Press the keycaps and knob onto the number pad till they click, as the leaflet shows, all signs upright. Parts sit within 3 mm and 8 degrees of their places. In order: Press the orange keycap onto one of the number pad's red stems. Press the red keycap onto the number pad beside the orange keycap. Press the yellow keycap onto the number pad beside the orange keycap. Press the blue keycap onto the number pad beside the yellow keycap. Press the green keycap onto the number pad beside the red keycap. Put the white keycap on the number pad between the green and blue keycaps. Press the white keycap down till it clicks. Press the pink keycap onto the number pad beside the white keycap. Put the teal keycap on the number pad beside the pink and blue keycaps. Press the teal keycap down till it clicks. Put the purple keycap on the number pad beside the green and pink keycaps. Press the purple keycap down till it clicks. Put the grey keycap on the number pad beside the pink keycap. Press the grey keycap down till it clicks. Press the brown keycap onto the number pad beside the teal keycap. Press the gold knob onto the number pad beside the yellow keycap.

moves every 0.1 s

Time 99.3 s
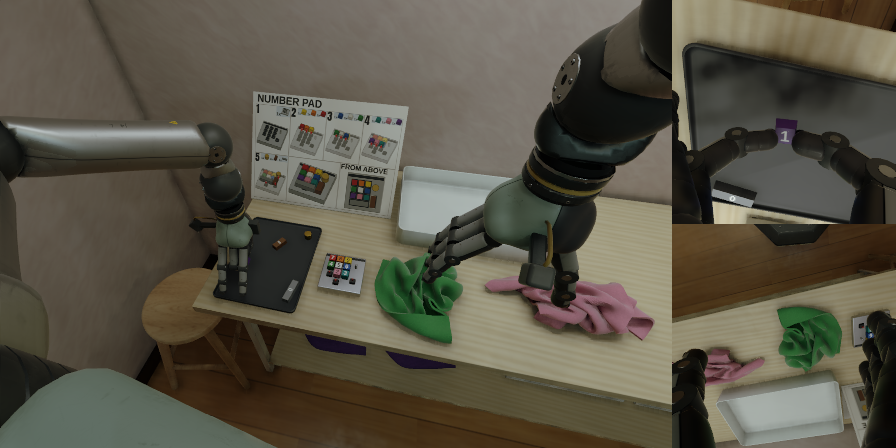C548 R547579302500600500406500535126t500425645i523574647m500574647r477574647e606495256 L446652362499600495514505599010t500515629i523413641m500488631r477410639e394549324

L531481495501528500500
L539484494501536500500e526488516
L547487492501544500500e533487519
L552490491501549499500e538489519
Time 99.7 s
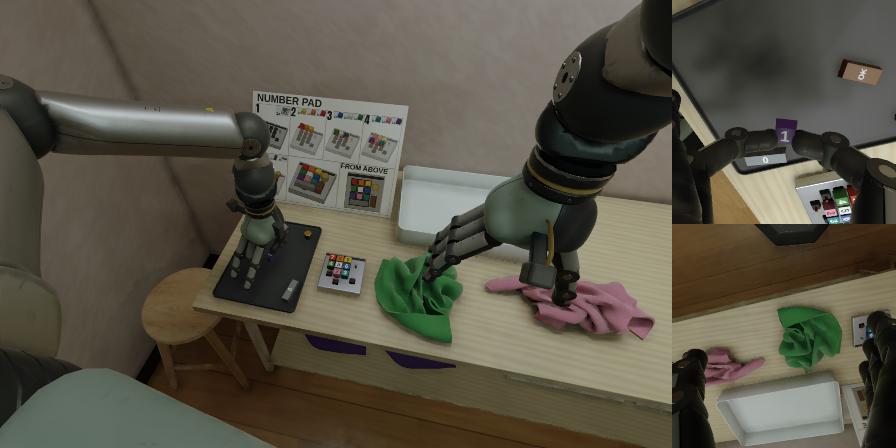C548 R547579302500600500406500535126t500425645i523574647m500574647r477574647e605495256 L463645359497600498567504575010t500515629i523414641m500488631r477409639e404544330

L554495491500551499500e542491519
L553498491500550499500
L548501492500544498500
L542505493500540498500
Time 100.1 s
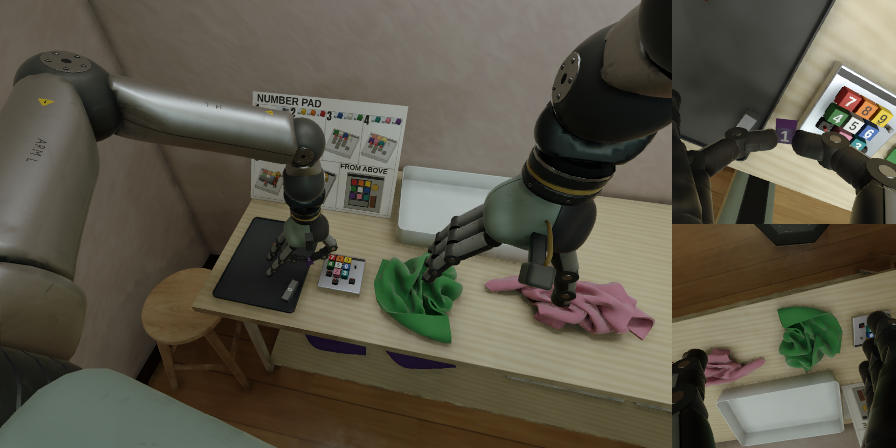C548 R546579301500600500406500535126t500425645i523574647m500574647r477574647e605495256 L485646356498600500599502512010t500515629i523414641m500488631r477409639e422541337

L531507494500530499500
L523508495500522499500
L513508497500513499500
L506508498500506499500
